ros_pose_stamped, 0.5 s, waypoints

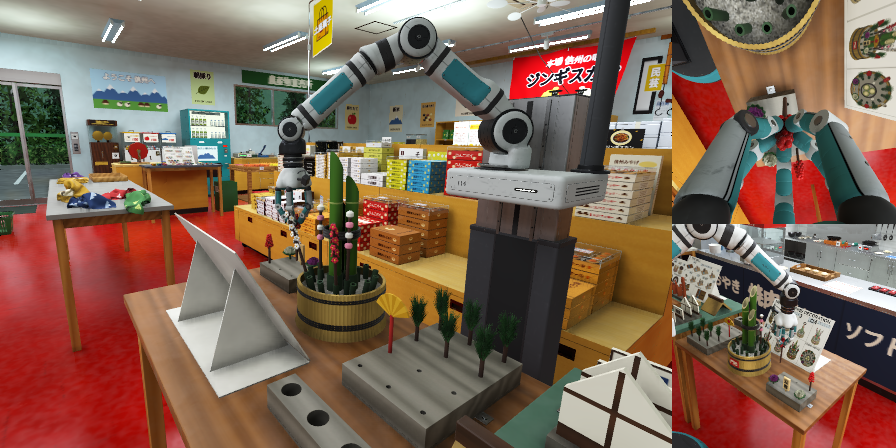R 550 -333 970, -1 6 -100, 41 -91 -6, 17, tips 0 -16 146, 15 -5 145, 10 14 145, -10 14 146, -15 -5 145. Base. Camera 1084 579 1190, -58 -78 -22, -80 59 2
pose: {position: {x: 0.5503, y: -0.3332, z: 0.9701}, orientation: {x: -0.977, y: -0.209, z: -0.002, w: 0.031}}
gripper: {position: 0.0171}
thumb: {thumb_x: 0.0000, thumb_y: -0.0156, thumb_z: 0.1463}
index: {index_x: 0.0155, index_y: -0.0051, index_z: 0.1454}
middle: {middle_x: 0.0101, middle_y: 0.0137, middle_z: 0.1455}
ring: {ring_x: -0.0100, ring_y: 0.0137, ring_z: 0.1458}
little: {little_x: -0.0154, little_y: -0.0049, little_z: 0.1452}
base: {forward: 0.0000, left: 0.0000, turn_left: 0.000}

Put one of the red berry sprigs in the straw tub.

pose: {position: {x: 0.5518, y: -0.2567, z: 1.0187}, orientation: {x: -0.982, y: -0.152, z: -0.009, w: 0.112}}
gripper: {position: 0.0023}
thumb: {thumb_x: 0.0000, thumb_y: -0.0026, thumb_z: 0.1392}
index: {index_x: 0.0005, index_y: -0.0001, index_z: 0.1364}
middle: {middle_x: 0.0003, middle_y: 0.0008, middle_z: 0.1358}
ring: {ring_x: 0.0000, ring_y: -0.0011, ring_z: 0.1358}
little: {little_x: -0.0004, little_y: -0.0009, little_z: 0.1362}
base: {forward: 0.0000, left: -0.0002, turn_left: 0.000}
